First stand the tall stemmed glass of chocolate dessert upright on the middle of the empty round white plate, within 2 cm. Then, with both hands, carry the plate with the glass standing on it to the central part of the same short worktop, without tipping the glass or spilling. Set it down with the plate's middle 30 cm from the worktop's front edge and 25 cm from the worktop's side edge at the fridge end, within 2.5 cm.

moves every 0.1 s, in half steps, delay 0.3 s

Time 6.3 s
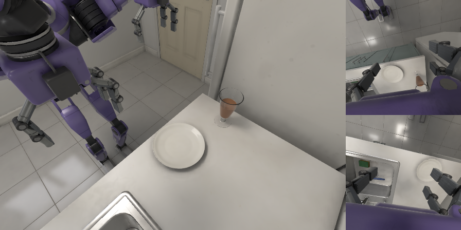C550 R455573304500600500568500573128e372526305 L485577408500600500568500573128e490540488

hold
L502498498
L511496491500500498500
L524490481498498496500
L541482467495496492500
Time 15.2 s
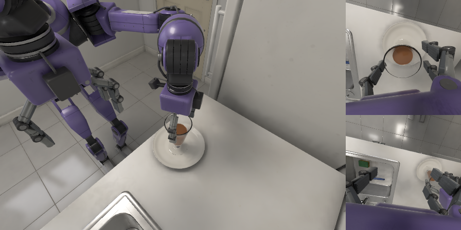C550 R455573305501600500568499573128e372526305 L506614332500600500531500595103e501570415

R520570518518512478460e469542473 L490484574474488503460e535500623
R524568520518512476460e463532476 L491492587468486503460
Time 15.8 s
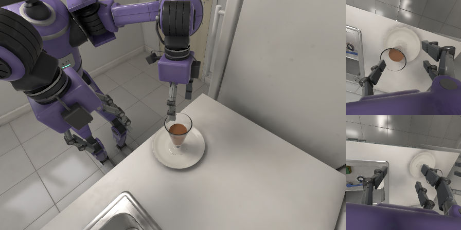C550 R461591309521597513573476563084e364535298 L504602346500599483523517596102e506563438

R524574520517514474500e476538484 L495546549468484505465
R522574518517512474500 L497560528468484505500
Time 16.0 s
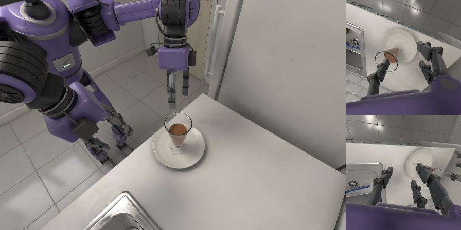C550 R464601311533593519573463557040e359542294 L503603358500595468516531594061e506564463

R522574516518512476500 L499566512466486504500
R522574514518514476500 L500578504466486504500
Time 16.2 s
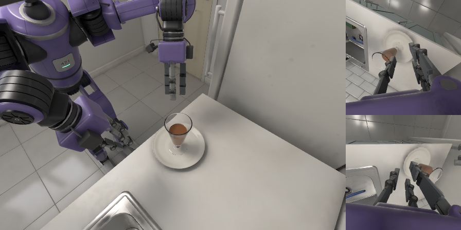C550 R466608313539589522573455551017e358545293 L502605363501592460512540591034e504564470

R522572516516514476500 L502584500468486503500
R520564514514510478500 L500580498470486503500
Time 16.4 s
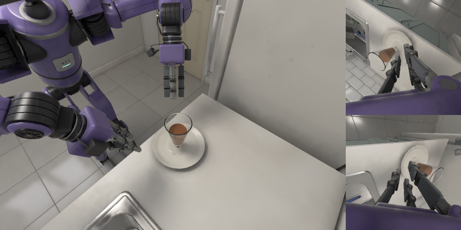C550 R469615315549583526570445545016e356549292 L502611366502586449506551586016e500564482

R515552512512508483500 L500570498474488503500
R511536507509506487500e502522496 L500552498482492502500
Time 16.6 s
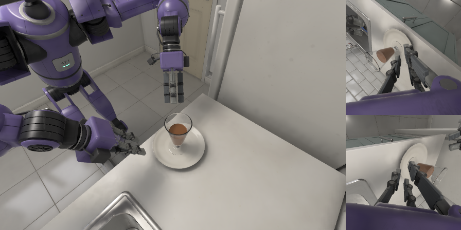C550 R471624317557577528567436537016e355554290 L502620367504579439500561579016e497564489

R507524505505504491500 L498534498488496501500
R504512504 L498516500
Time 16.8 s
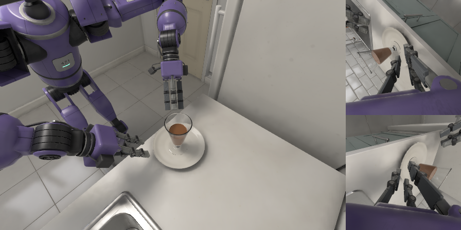C550 R473631319565570530563429531016e355560289 L502629366507571430496570571016e496566492

hold
hold
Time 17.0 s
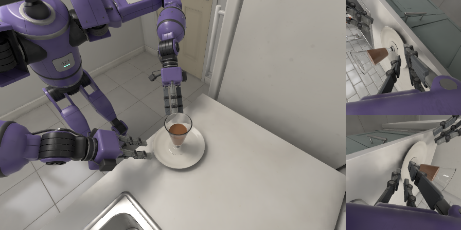C550 R475635319569566530560425527016e355562289 L502635366509566426493575566016e496569493

hold
R506512503 L502512496e505502491
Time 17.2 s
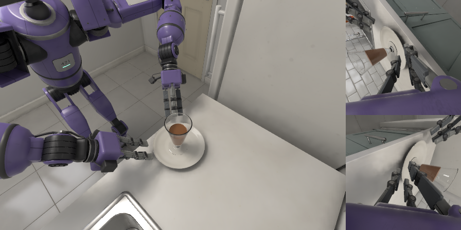C550 R475636320570564530559423525016e355563289 L502637366509564424492577564016e496570493

R513524509 L503524490
R519528510 L504528481
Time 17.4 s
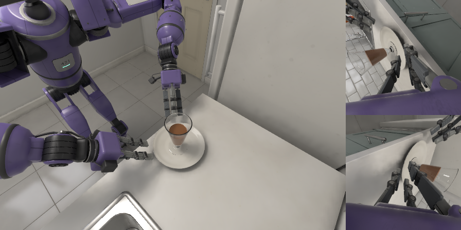C550 R475637320570564530559423525016e355563289 L502637366509564424492577564016e496570493

R521530510 L504530477
R525516509 L503516474
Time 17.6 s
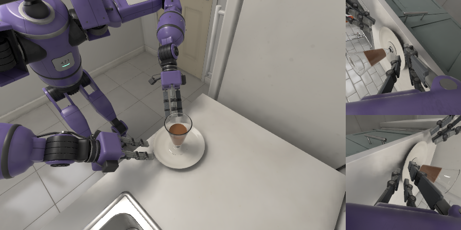C550 R476638320570564530559424526016e356563289 L502638366509564424492577564016e496570492

R523508510 L503506474
R521500508 L504500477
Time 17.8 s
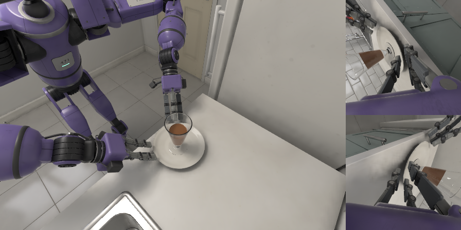C550 R478641321570565530559424525016e360564289 L502642363509564424492576564016e498573490

R517500506 L502500482
hold
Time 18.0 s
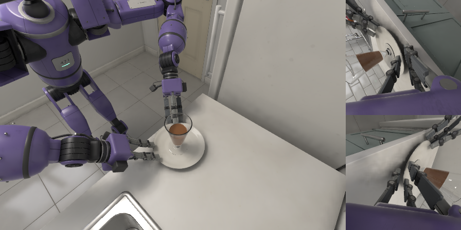C550 R482643323570564530559424525016e365565289 L503643360509564424492577564016e500578487

R502500502
hold
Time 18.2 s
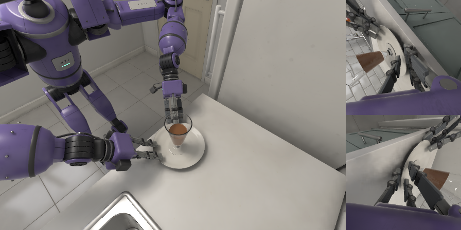C550 R483643323570564530559424525016e366565289 L503643358509564424492576564016e500579486

R500500500500500500484 L500500500500498500484
R500500500 L500500500
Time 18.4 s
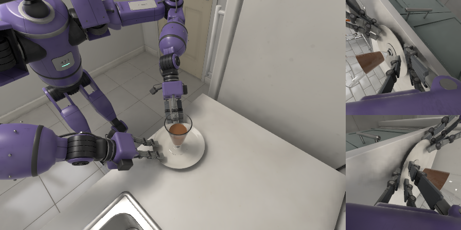C550 R484643324570565530559424526016e367565290 L503643357509564424492576564016e500579485

L498500500500500500500
L500500500
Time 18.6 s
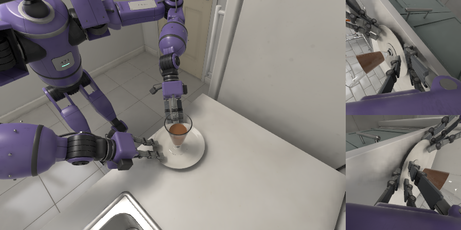C550 R484643324570564530559424526016e367565290 L503643357509564424492577564016e500579485

hold
hold
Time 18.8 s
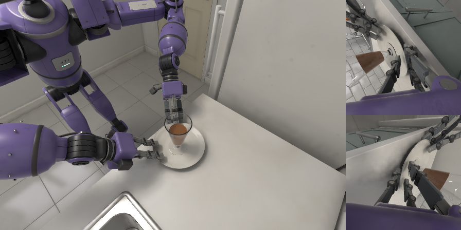C550 R484643324570565530559424526016e367565290 L503643357510564424492576564016e500580485

R500496502
R500492502 L498492500
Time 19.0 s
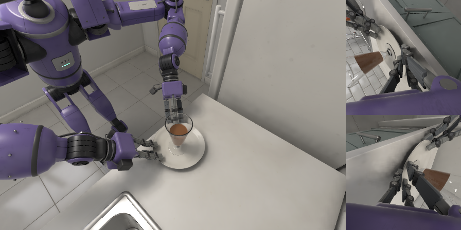C550 R484644324570565530560424525007e367565290 L503644357510565424491576564004e500580485

R500486502 L498488500
R500480502 L500480498
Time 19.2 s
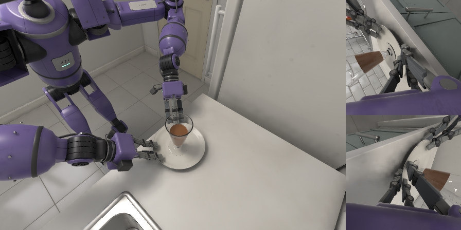C550 R484643323571564531560423523007e367566289 L503643357509564423491577563003e500580485

R500474502494498499500 L498474498
R500474502 L498474498
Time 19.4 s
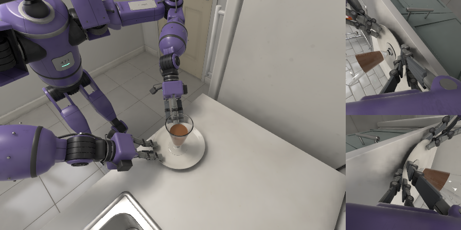C550 R484643323570564531560423523007e366566289 L503643357509563423490577563003e500579486

R500478502 L498480498
R502486502 L500488498
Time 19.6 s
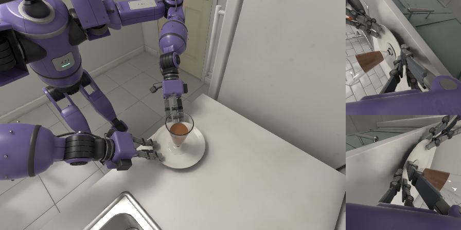C550 R484641323571564531560423522007e366565289 L503641357509564423490577563002e500579486

hold
hold
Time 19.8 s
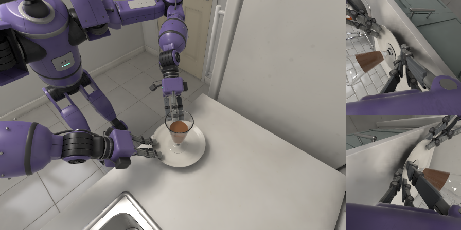C550 R484639324571564531560423523007e365564289 L503639357509564423490577563002e500577486

hold
R508496499 L504496496
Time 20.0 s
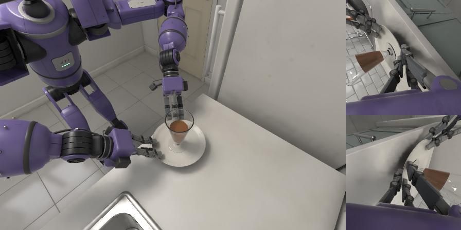C550 R484638323571564531560423523006e365563290 L503638357509564423490577563002e500576486

R515496494 L513496491
R527496489 L525496485
R538494482 L536496480
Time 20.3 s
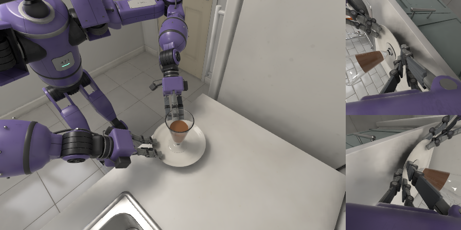C550 R484638323571564531560423523006e365563290 L503638357509563423490577563002e500576486

R550494477 L547494473
R559494471 L557494468
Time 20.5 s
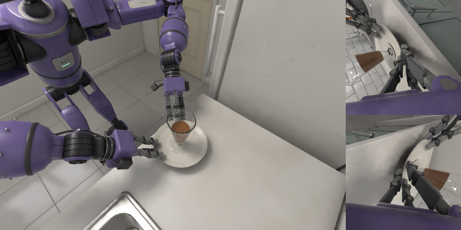C550 R486638322571564531560423522006e366564289 L505638356509564423490577563002e500577485

R565494469 L563494465
R567496469 L565496465
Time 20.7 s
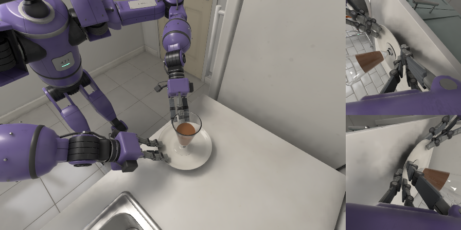C550 R491638320571564531560423523006e368567290 L510638354509564423490577563002e501577484

R567494469 L565496465
R567494469e563516521 L567494465
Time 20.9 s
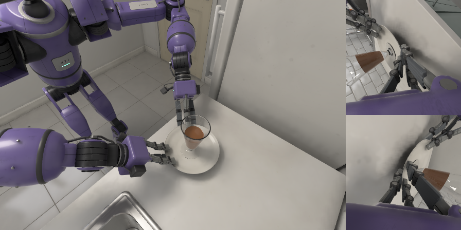C550 R497638316570564531560423522006e372571290 L517638350509564423490577563002e502579480

R567494471 L567494465e511512453
R567492471 L565494467
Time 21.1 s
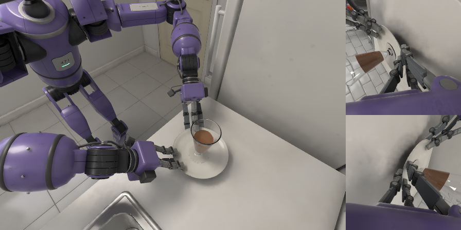C550 R504638312570564531560423522006e378575291 L524638346508564424490577563002e503581476

R561492473 L559494469
R554496476 L551496472
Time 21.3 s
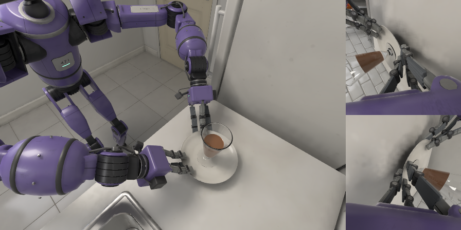C550 R512638309571564531560423522006e384578294 L531638343508564424490577563002e505583472

R542498481 L540498478
R531502489 L530502483
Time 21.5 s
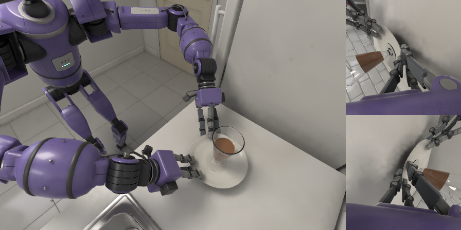C550 R519637305570564531560423523006e391581297 L538637339508564423490577563002e506585467

R523508493 L521510488
R518514496 L515516492
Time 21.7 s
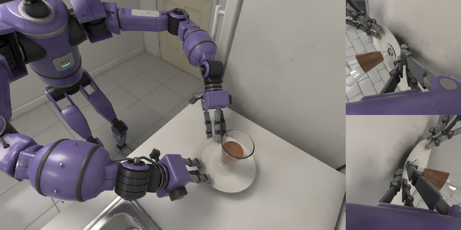C550 R524637302571564531559423523006e398583300 L543637336508564423490577563002e506587462

R510516499 L508518495
R504514502 L504516498
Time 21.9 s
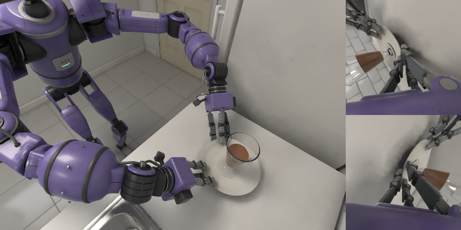C550 R527638301571563531559423523006e402585303 L546638335508564423490577563002e506589459

R500510502 L500510498
R500506504 L500506500
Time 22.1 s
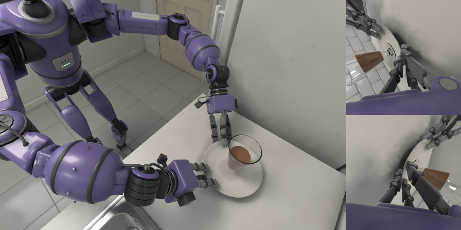C550 R529641300571563531559423523006e405587306 L548641334508564423490577563002e506591457

R500504504 L500504500
R500504504494498501510 L500504500504500496510
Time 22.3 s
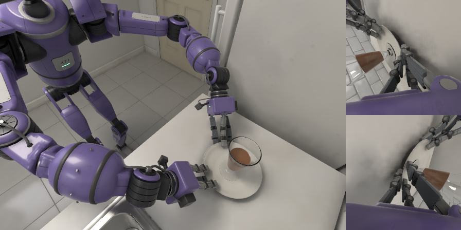C550 R529643300571563531559423523006e406589306 L548643334508564423490577563002e506592457

hold
hold
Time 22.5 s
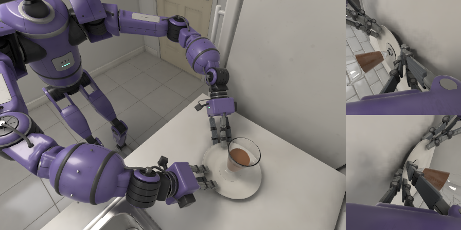C550 R529643300571563531559423523006e406589307 L548643334509563423491577563002e506593456

hold
hold
